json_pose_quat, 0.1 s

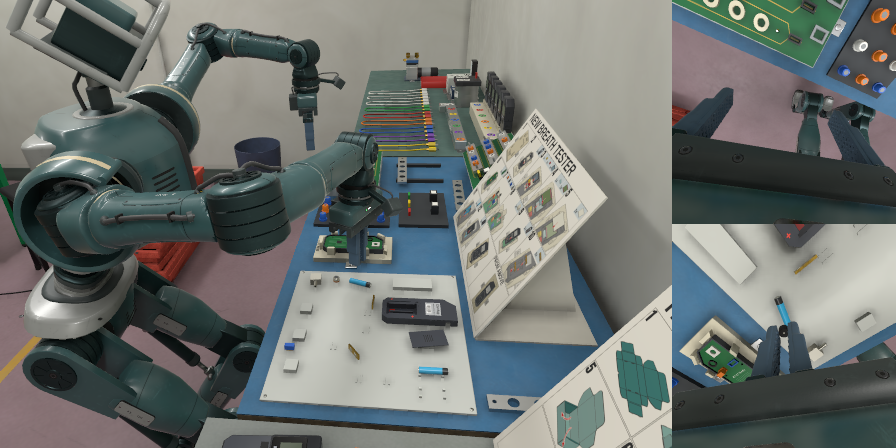R 466 -111 64, -1 -1 -100, -60 -80 1, 11. L 387 343 146, 0 0 -100, 0 -100 0, 110. Base. Camera 404 -881 567, 3 87 -49, 100 -6 -5
{"right": {"position": [0.466, -0.111, 0.064], "rotation": [0.005, 0.948, -0.317, -0.003], "gripper": 0.011}, "left": {"position": [0.387, 0.343, 0.146], "rotation": [0.001, -1.000, -0.001, 0.000], "gripper": 0.110}, "base": [0.000, 0.000, 0.000]}

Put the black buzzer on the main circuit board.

{"right": {"position": [0.482, -0.054, 0.064], "rotation": [0.001, 0.973, -0.230, -0.001], "gripper": 0.008}, "left": {"position": [0.388, 0.343, 0.146], "rotation": [0.000, -1.000, -0.001, 0.000]}}
